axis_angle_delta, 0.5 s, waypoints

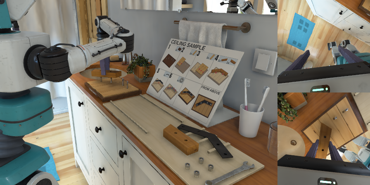R 540 -95 87, 0 0 -100, -98 -18 0, 43. L 290 300 223, 0 0 -100, 0 -100 0, 128. Base. Camera -497 -796 439, 84 41 -36, 43 -90 -1

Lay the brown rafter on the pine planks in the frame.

right position: 0.0 0.0 -1.2; rotation: 0.45 0.89 0.04 0.1; gripper: 3.3
left position: 0.0 0.0 0.0
base: 0.0 0.0 0.0
